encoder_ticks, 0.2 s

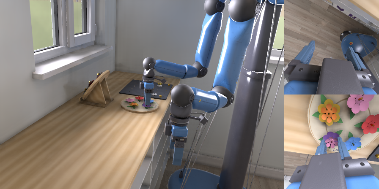R joints -18 0 103 0 -104 9, 420 -107 50, 0 0 -100, 15 -99 0, 35. L joints 47 3 107 0 -111 -47, 329 487 92, 0 0 -100, 0 -100 0, 94. Torso joints 713. Base. Camera 478 1282 603, -2 -94 -35, -100 0 6
1845,2051,3225,2045,869,2154,35,2588,2087,3270,2048,787,1508,94,713,0,0,2048

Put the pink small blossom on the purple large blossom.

1845,2050,3213,2045,882,2154,31,2588,2087,3270,2048,787,1508,94,713,0,0,2048
